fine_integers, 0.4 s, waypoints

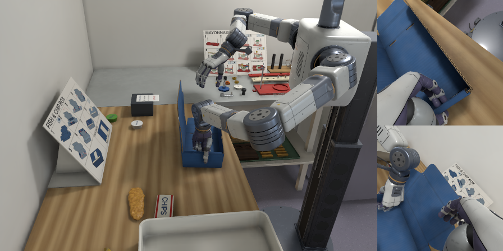R 460 -61 257, 17 13 -98, 78 59 21, 70, tips 15 4 125, 21 90 125, 5 89 125, -12 90 122, -27 89 109. L 471 177 36, -1 48 -88, -1 88 48, 10, tips 15 -36 122, 23 -60 124, 6 -62 123, -10 -43 57, -22 -41 52. Base. Camera 498 1186 797, 4 -86 -51, -100 -5 1
46035,-6148,25722,13442,27212,2927,6996,1510,446,12452,2072,8957,12511,453,8927,12477,-1238,9016,12195,-2714,8912,10918,47107,17679,3569,210,-30405,-7825,1013,1520,-3577,12173,2334,-6030,12389,581,-6150,12312,-1029,-4284,5667,-2204,-4128,5171,0,0,0

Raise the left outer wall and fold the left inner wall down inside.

46001,-7405,24605,13445,27219,2925,6989,1568,430,12435,2079,8983,12512,451,8990,12470,-1241,8999,12196,-2774,9189,10792,47490,17546,3991,86,-30488,-7611,1979,1537,-3152,12200,2342,-6587,12411,612,-6656,12311,-1047,-4309,5688,-2145,-4137,5264,12,-23,5
